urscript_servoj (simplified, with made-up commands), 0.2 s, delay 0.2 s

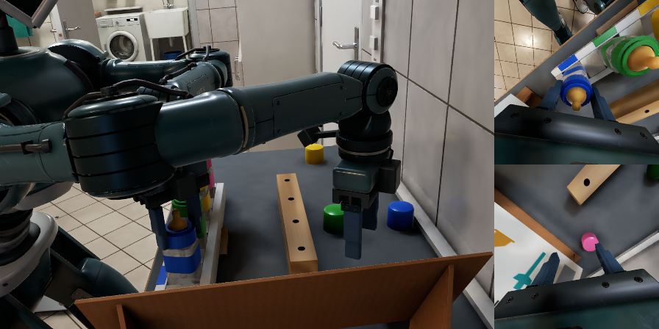R joints 103 34 -103 70 -78 88 64, 570 -229 161, 0 0 -100, 49 87 0, 69. L joints 92 -11 -87 92 92 -92 -125, 299 -146 135, -1 0 -100, 75 66 0, 52. Torso joints 303. Base. Camera 434 -766 509, -3 92 -39, 100 -1 -8
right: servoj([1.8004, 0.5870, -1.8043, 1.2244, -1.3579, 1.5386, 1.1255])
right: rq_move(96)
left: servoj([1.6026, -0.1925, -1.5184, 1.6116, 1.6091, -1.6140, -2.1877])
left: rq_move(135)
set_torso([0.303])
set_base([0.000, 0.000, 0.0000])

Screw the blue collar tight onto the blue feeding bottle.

right: servoj([1.8073, 0.5839, -1.8015, 1.2192, -1.3539, 1.5487, 1.1236])
left: servoj([1.6133, -0.1867, -1.5125, 1.6199, 1.6123, -1.6114, -2.4627])
left: rq_move(155)
set_torso([0.298])
set_base([0.000, 0.000, 0.0001])
